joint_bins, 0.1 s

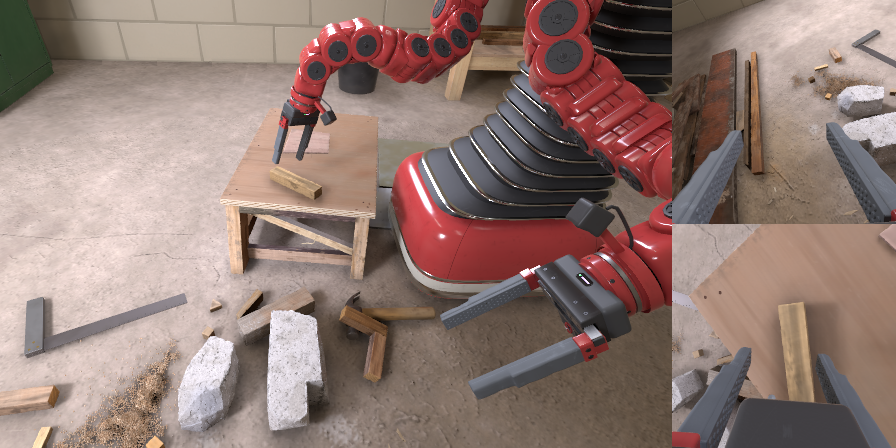R joints -2 7 -26 22 -54 -32 57, 576 7 329, 27 -2 -96, -79 -58 -21, 62. L joints 57 10 27 18 -81 28 -77, 388 654 474, 84 7 -54, -4 -98 -19, 80. Torso joints 244. Camera 559 870 823, -10 -77 -63, -99 9 5

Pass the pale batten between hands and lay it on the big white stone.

112 128 129 128 115 127 130 198 128 128 128 128 128 128 128 255 128
